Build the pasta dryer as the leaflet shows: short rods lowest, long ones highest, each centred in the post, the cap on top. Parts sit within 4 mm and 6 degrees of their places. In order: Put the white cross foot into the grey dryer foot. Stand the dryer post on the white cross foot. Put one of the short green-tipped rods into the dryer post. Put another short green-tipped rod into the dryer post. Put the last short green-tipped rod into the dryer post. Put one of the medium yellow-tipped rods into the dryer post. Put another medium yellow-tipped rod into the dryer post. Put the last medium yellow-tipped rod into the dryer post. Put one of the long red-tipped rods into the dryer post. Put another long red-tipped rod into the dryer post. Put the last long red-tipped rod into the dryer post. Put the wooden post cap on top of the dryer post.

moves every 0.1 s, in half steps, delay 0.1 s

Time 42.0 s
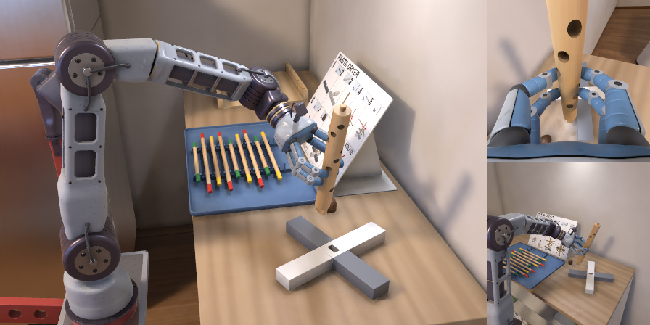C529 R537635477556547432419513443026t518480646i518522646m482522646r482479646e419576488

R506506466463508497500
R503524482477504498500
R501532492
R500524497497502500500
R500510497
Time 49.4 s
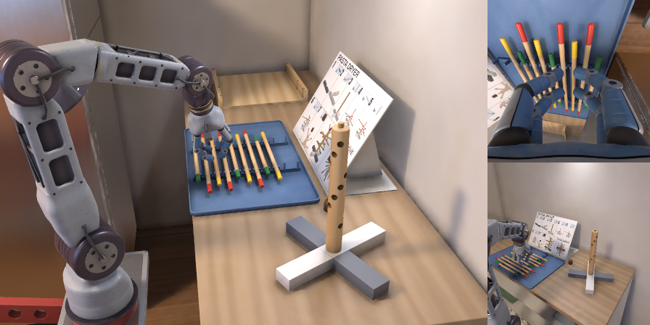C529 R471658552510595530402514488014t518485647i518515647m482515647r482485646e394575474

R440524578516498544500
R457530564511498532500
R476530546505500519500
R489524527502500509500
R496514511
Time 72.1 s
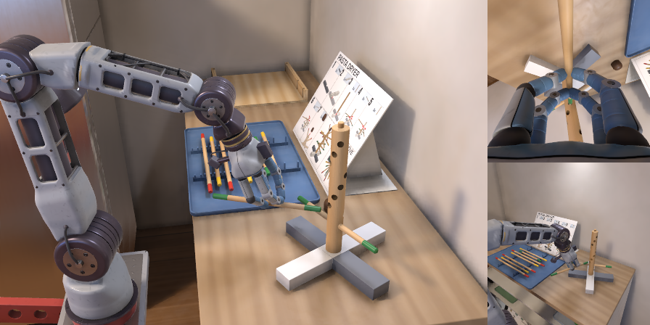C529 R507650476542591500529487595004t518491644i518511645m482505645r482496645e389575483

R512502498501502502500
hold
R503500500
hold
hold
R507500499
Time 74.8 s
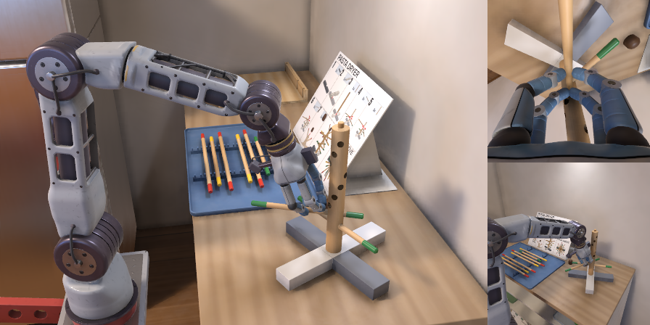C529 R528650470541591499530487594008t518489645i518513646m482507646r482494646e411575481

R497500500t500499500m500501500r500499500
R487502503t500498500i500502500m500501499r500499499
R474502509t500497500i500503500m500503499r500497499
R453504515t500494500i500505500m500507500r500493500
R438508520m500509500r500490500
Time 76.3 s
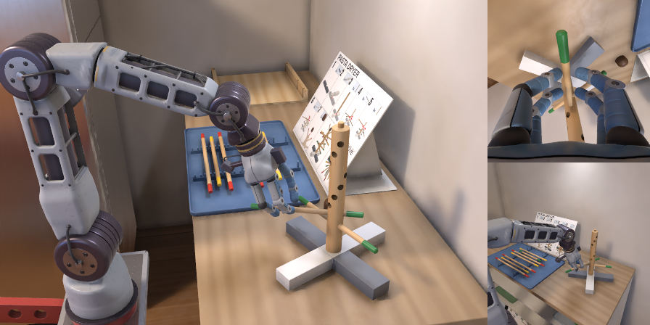C529 R513652474541591500530487594017t518484647i518517646m482517646r482483646e396574482

Rt500504500i500496500m500496500r500504500
Ri500496500m500496500r500504500
R502500499t500502499i500497499m500498499r500502499
R507496499t500505497i500493497m500494497r500506497
R517490499t500509495i500488494m500490495r500510495
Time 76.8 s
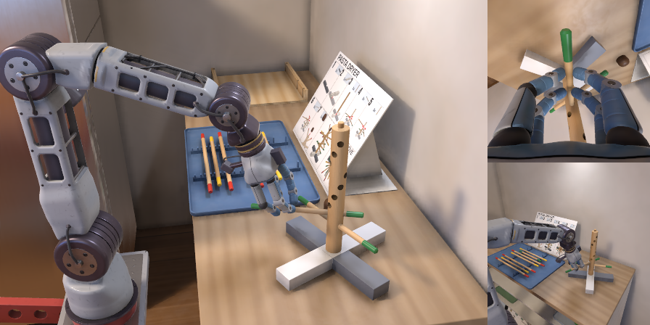C529 R513652473541591500530487594009t518488647i518514647m482511646r482489646e396574482

R530490496
R545494491t500509496i500488495r500507497
R551500486m500494498
R550502485t500509497
R538500489
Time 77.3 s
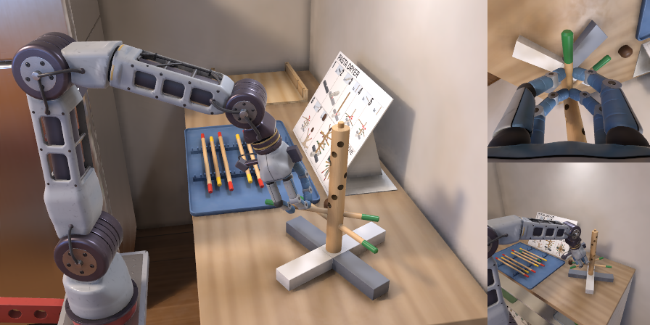C529 R522650472541591500530487594007t518490646i518512646m482506643r482494643e405574481

R526500494
R513500497
hold
hold
hold
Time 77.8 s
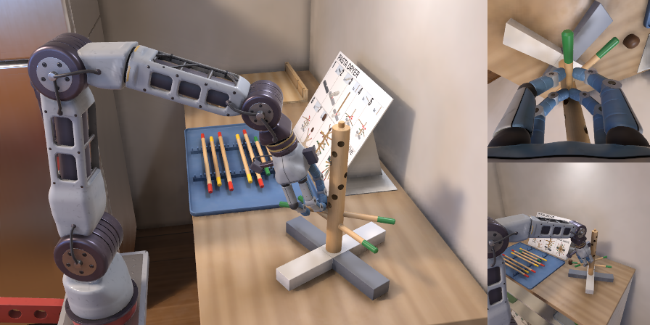C529 R528651470541591500530487594007t518490647i518512646m482506644r482494644e412575481

Rt500505498i500494498m500497499r500503499
R500498500t500501500i500499500m500499500r500501500
Rt500499500i500501500m500501500r500499500
hold
Rt500499500i500501500m500501500r500499500
Rt500499500m500501500r500499500
Rt500495499i500505499m500505500r500495500
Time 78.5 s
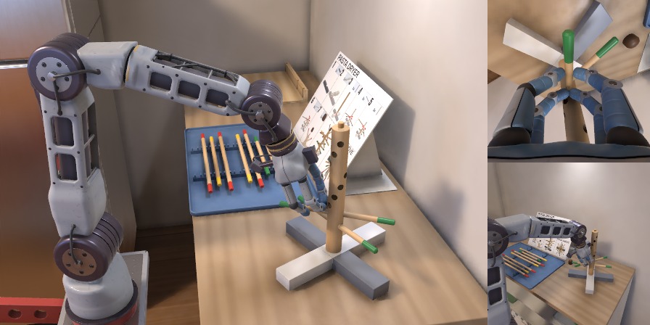C529 R528650470541591500530487594011t518488647i518514646m482507644r482492644e411575481

Rt500494499i500505500m500507501r500493501
R497494500t500498500i500502501m500505502r500496502
R493484501i500499501m500503502r500498502
R489472506499496498500i500497500m500502501r500499501
R484466518497490500500t500501500i500497500m500501501r500499501
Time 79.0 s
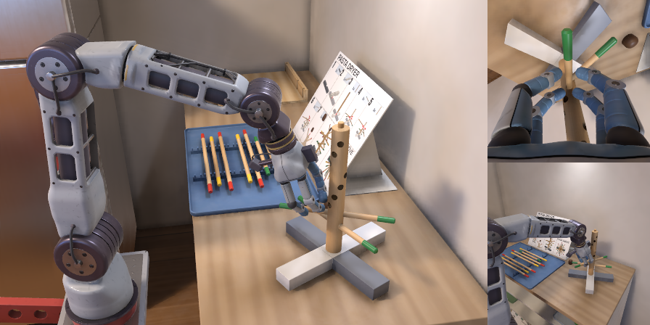C529 R528649470541591500530487594018t518484647i518518647m482514646r482486646e410574481

R479470538496482498500
R480486563493470495500
R478500586491458495500
R477512604489448493500
R478516614491442492500
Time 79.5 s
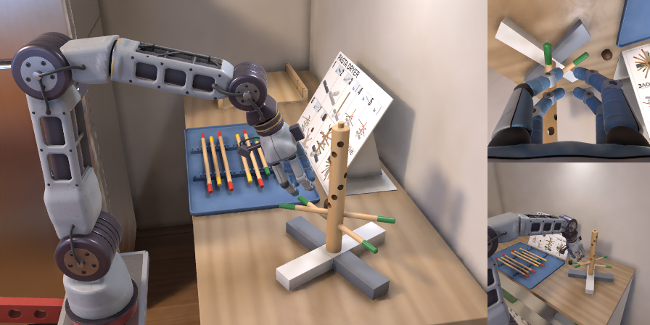C529 R523644483543590504508492599015t518485647i518515647m482515647r482485647e403574482

R479518619492440494500
R479520619491440495500
R482518619492442496500
R482518619494442499500
R482520619496440501500
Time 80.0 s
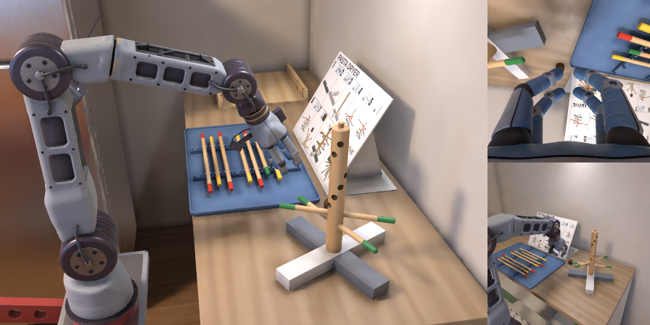C529 R517648515542589519455502589015t518485647i518515647m482515647r482485647e401574481

R482522619497438503500
R482524619497436505500
R483526618499434508500
R483526615503428513500
R484528609506426516500
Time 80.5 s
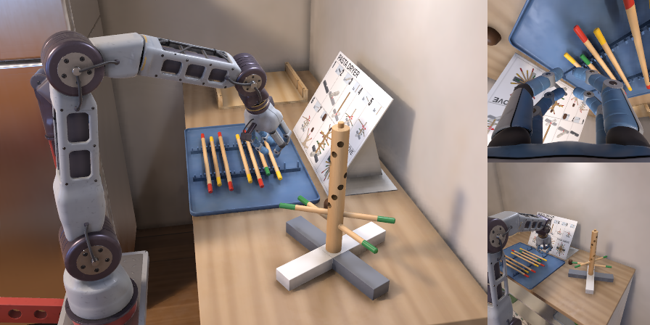C529 R511654548523591534413503550015t518485647i518515647m482515647r482485647e415575487

R486526600507428518500
R489528584505438519500
R492532569504452515500
R494532552503470510500
R495528535502486506500
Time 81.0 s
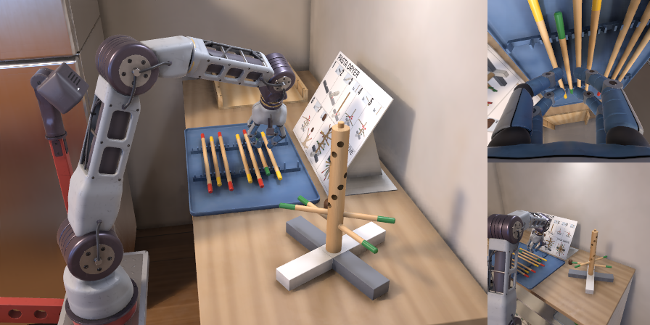C529 R507662573486591540401488492015t518485647i518515647m482515647r482485647e437582502

R498520520
hold
hold
R500500500
hold
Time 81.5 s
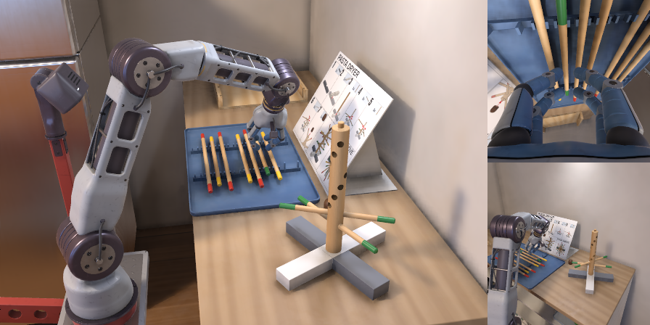C529 R506666578481590540402485486015t518485647i518515647m482515647r482485647e441584505

R499504506
R498512517
R496524529
R493536539
R495542535
R498540520500502497500
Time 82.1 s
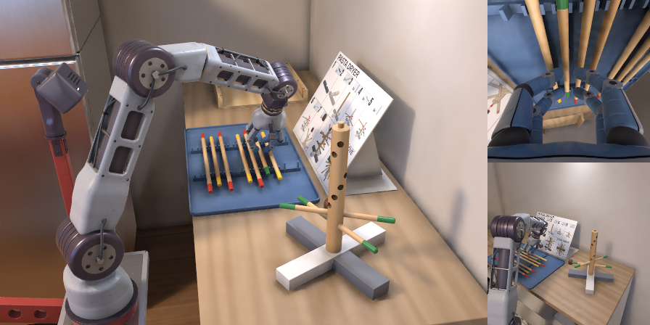C529 R505671583481590540402485486015t518485647i518515647m482515647r482485647e443586509

R501528507
R500514500500500500500
R500510500
Rt500496502
Rt500495502i500503501
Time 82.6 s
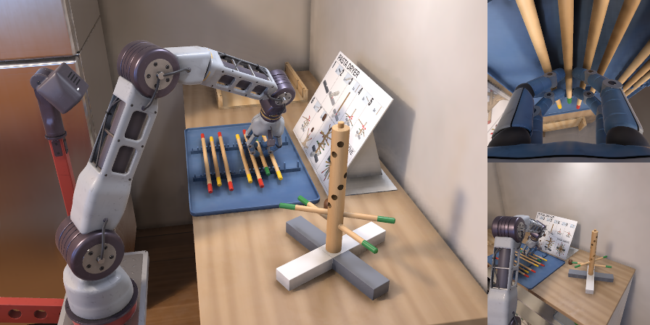C529 R505676586482590540402487487009t518488645i518513646m482515647r482485647e444587511

R500510500t500496502i500502501m500496500r500503500
R500516500m500495500r500505500
R500520500t500497501m500494500r500505500
Rm500494500r500505500
R497518500m500494500r500505500
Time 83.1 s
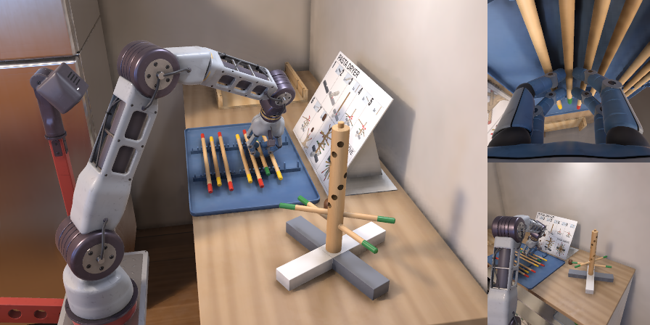C529 R505676586483590540402487487008t518489645i518513646m482511647r482489647e444587511

Rm500495500r500505500
Rt501500500i500495498m500494497r500506497
Rt501510496i500482492m500481489r500519489
Rt501518491i500470483m500470479r500530480
Rt501521489i500467481m500467477r500532478
hold
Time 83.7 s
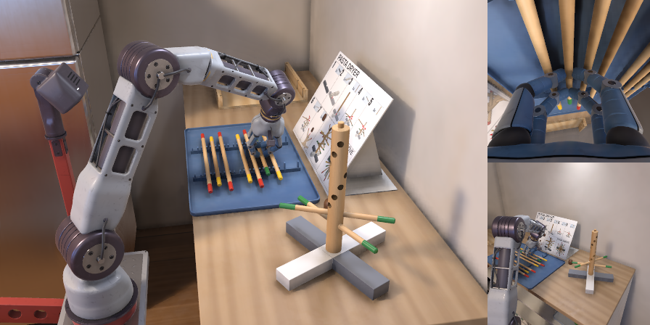C529 R505676586483590540402487487006t518490644i518511645m482505646r482495645e444587511

R499500498
R500468500
R498450501
R499464498t500519490i500471483m500471480r500529481
Rt500513494i500480490m500479487r500521488
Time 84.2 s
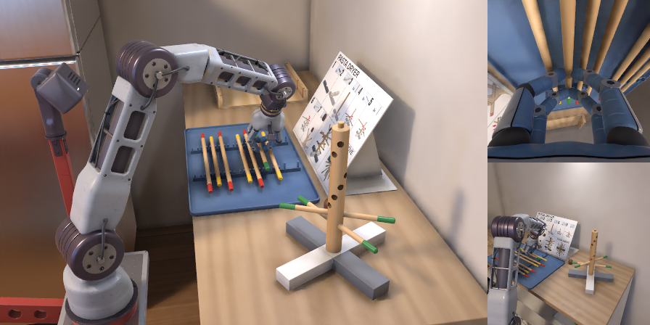C529 R505670586482590540402486487005t519490645i518510645m482504645r482495645e443586510

Rt500510495i500483492m500482490r500517491
hold
R500494500t500511495m500482490
R502484499
R500476487500506497500
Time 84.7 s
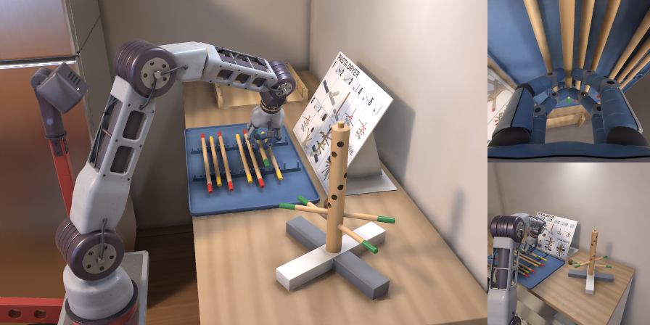C529 R505669586482590540402486487006t519489645i518510645m482505646r482494645e442586510

R501470463501512492500
R500468438500520484500
R500470412499528480500
R500470396498534476500t500513494i501482491m500480489r500519489
R499470386495536475500t500516492i501479489m500477486r500522487
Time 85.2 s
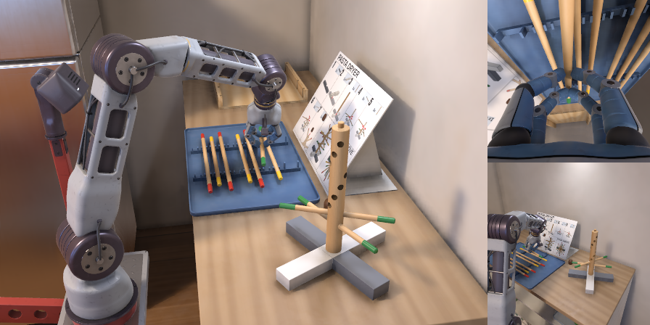C529 R505662573497591542400496501006t519489645i518510645m482505646r482494645e431579499

R500472383495536478500t500518491i501475487m500474484r500526485
R501472382493534479500t500520490i501472484m500471481r500528482
R501472385493534482500t500522488i501469481m500468478r500531479
R501472385493534485500
R501472385493532488500i501469481r500532479
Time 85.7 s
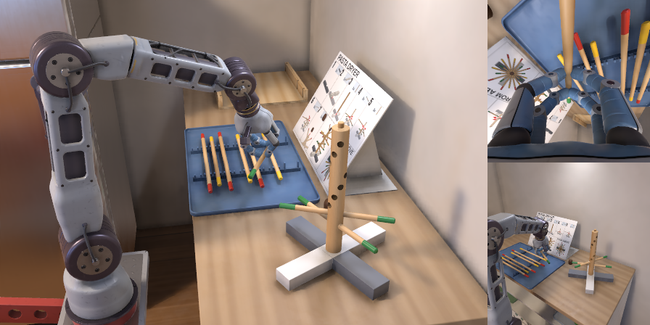C529 R506654542528590534407516533005t519490645i518510645m482504645r482495645e406574483

R502472384492532491500i501469481
R502470384492532491500
R504470385494532492500
R504468385495532494500
R505468384495532494500
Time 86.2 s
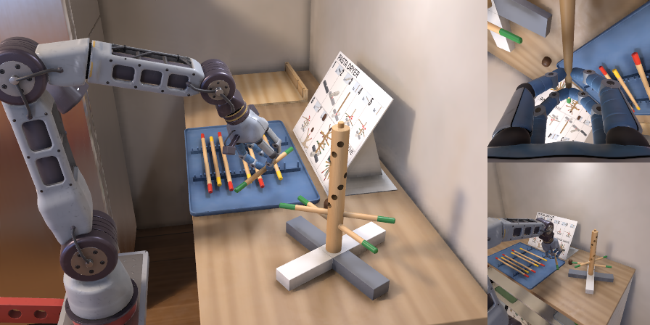C529 R507646510545587519423527557005t519490645i518510645m482504645r482495645e389575478

R504468385495532494500
R502470384496532495500
R498476382497532497500
R493486381499532498500i501469482
R489500387498528501500i501469482
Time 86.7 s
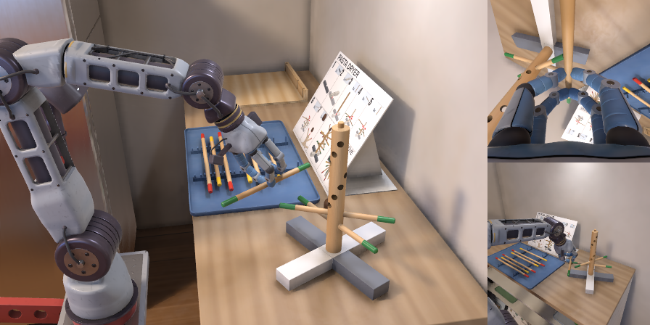C529 R507638479552585503444532576005t519490645i518510645m482504645r482495645e381576483

R484516399499522506500t499522488i501469482
R485526416501518507500i501469482
R493526441501512507500i501469482
R507522468501508504500i501469481
R522512492i501469481
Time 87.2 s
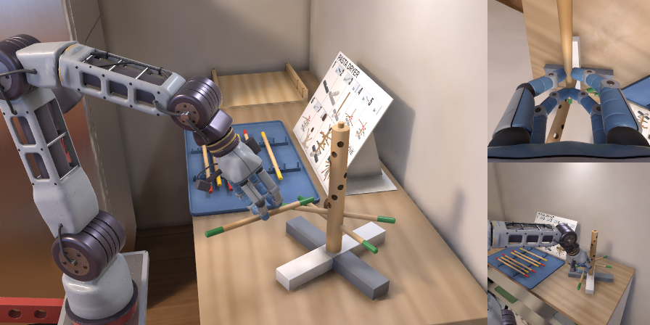C529 R504642455549587495458529586004t518490645i518510645m482504645r482495645e385576488

R527504504498502501500i501469481
R518500506i501469481
Rt501522488i501469481
Ri501469481
hold
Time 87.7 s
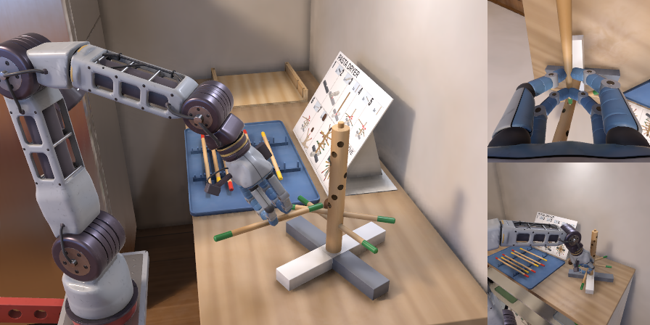C529 R508644454548588493460528587004t518490645i518510645m482504645r482495645e389575486

hold
R503500503500502500500i501469481
R508502506i501469481
R512502508500502503500i501469481
R512502508500502503500i501469481
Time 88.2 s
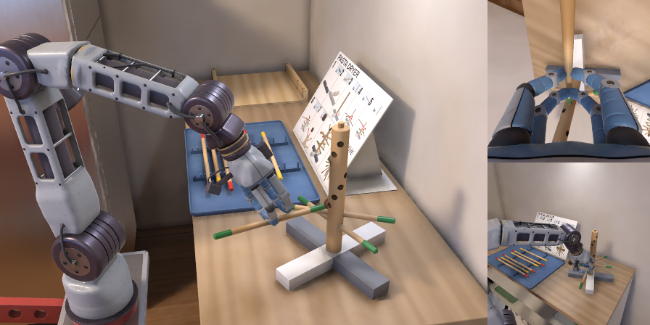C529 R509644455548588493460529587004t519490645i518510645m482504645r482495645e390575485

Ri501469481
Ri501469481
Ri501469481
Ri502469481
R501500502i502469481
R505498503i502469481
R512498505i502469481
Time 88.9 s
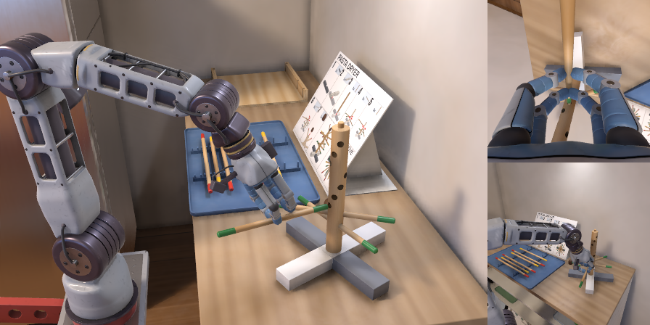C529 R510644456546588492461528588004t519490645i518510645m482504645r482495645e392575485

R516500507i502469481
R516500507500498500500i502469481
R509500505i502469481
Ri502469481
Ri502469481
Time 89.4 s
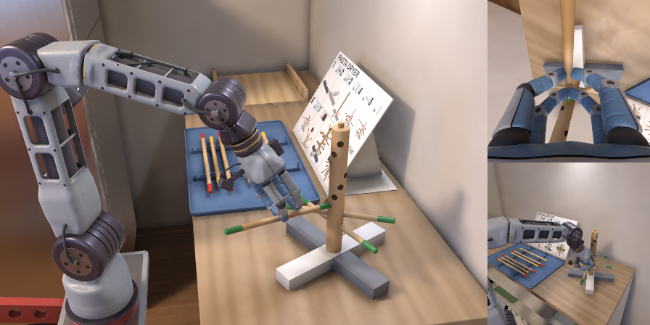C529 R514644457546588493460528587004t519490645i518510645m482504645r482495645e394575484

Ri502469481
R503500500t499519490i502472484m500471481r500528482
R514500504t499515492i502477488m500476485r500523486
R529502513t500513494i502481491m500480489r500520490
R548502520t500511496i502484493m500482491r500517492
R559502524t500509496i502486494m500485492r500515493
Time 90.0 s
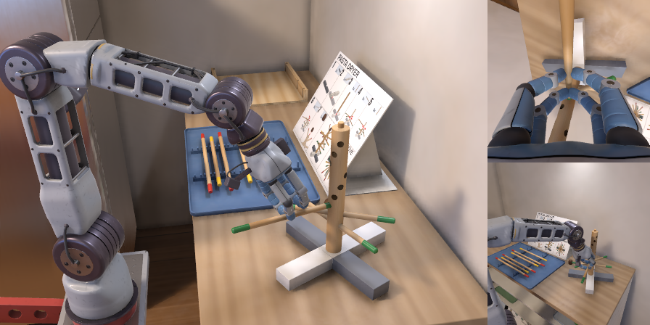C529 R518644459546588493460528587005t518490645i518511645m482505645r482494645e397574483

R553502523t500508496i502487495m500486493r500514493
R537502516t500508496i502489495m500487494r500513494
R520500509i502489495m500488494r500512494
Rt500507497i502490496r500511495
R500500500i502490496m500489494
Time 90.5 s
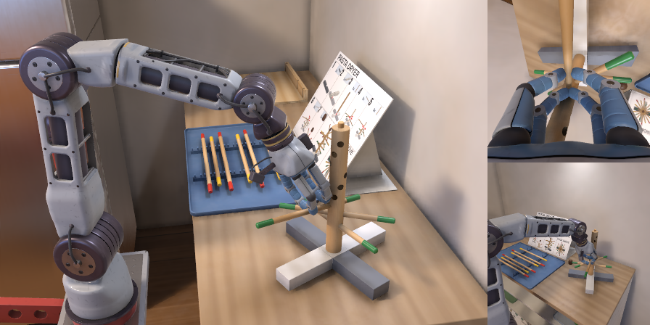C529 R528644463546588493460528587006t518489645i518511646m482505646r482494646e408574481

Ri502490496r500510495
Rt500505498i502493497m500492496r500508496
Rt500502499i501498499m500497499r500503499
R497500500t500499500i500501500m500500501r500499500
hold
R496500498t500499500m500501500r500499500
R489502493t500497500i500502500m500503499r500497500
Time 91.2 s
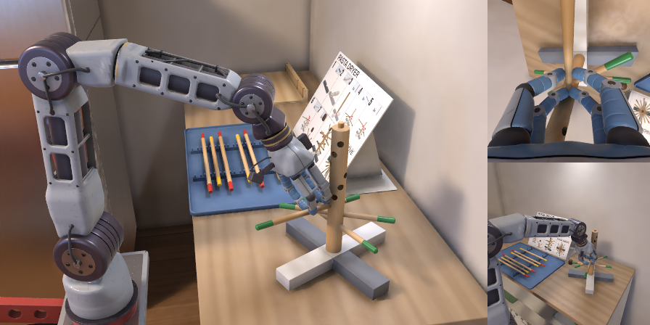C529 R528644463547588493460528587008t518488645i518512646m482507647r482492646e407574481

R475504489t500494500i500505500m500506499r500494500
R455506480t500494501i500506500m500510500r500491500
R440506474
R447506477t500499501i500502501
R463504484m500503500r500497500
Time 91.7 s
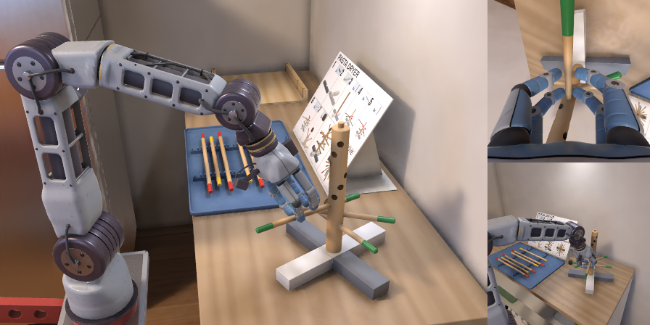C529 R519646459547588493460528587020t518482646i518517646m482515646r482485646e399574482

R482504491500500503500
hold
hold
hold
R502500499499500498500t500504500i500496500m500497500r500502500
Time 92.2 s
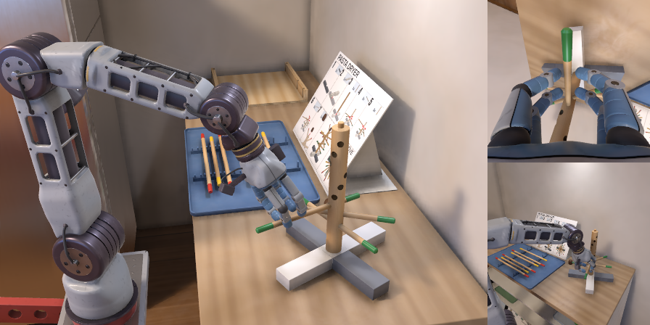C529 R514646457546589493460528587020t518482647i518518647m482518646r482482646e395574483

R503500497t500505500i500494500m500495500r500504500
Rt500505500
Rt500505500i500494500m500495500r500504501
R500500500502500499500m500496500r500504501
Rt501500500i500499499r500504500
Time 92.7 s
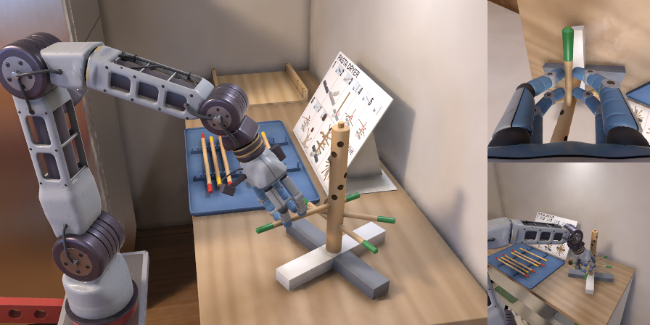C529 R514646457547588492460529587010t518487647i518513647m482512646r482486647e396574483

R507494505t500504498i500494497m500497498r500504498
R515490509t500507497i500489495m500493497r500507496
R530490514t500510495i500486494m500490495r500509495
R542494520t500510496m500491496r500508496
R548500523t500510496i500486495m500493497r500507497
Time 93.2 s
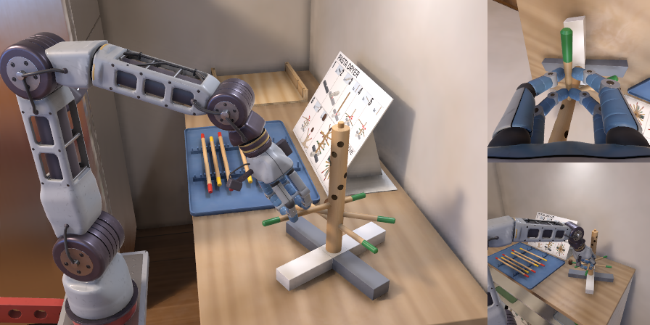C529 R519645459547588493460528587007t518488646i518511646m482506644r482493644e398574483

R546500521
R537500516
R525500511
R512500505
hold
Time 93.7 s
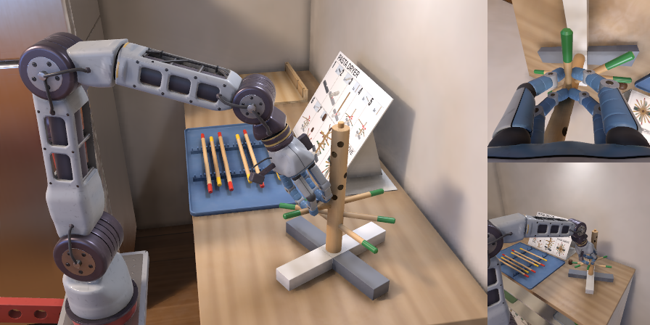C529 R529644463547588493460528587007t518488647i518511647m482505644r482493644e407574481

hold
Rt500508497i500490496m500495498r500505498
R500498500t500503499i500496499m500498499r500502499
Rt500499500i500501500m500501500r500499500
hold
Rt500499500i500501500m500501500r500499500
Rm500501500r500499500
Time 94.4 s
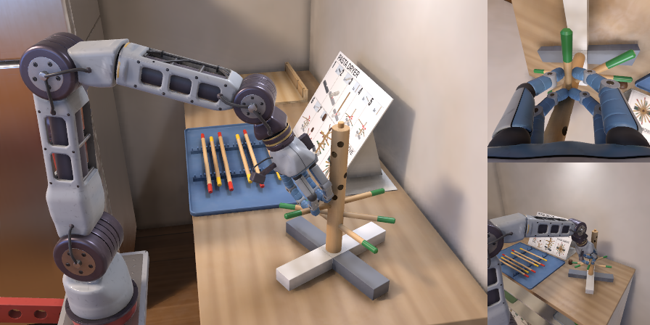C529 R529644463547588493460528587011t518486647i518513647m482507644r482492644e408574481

Rt500497500i500503500m500503500r500497500
Rt500495500i500506500m500507501r500494501
R497494500t500499500i500502500m500504501r500497501
R493484501m500504502r500498502
R484472503r500498502
R474466506500498500500m500502501
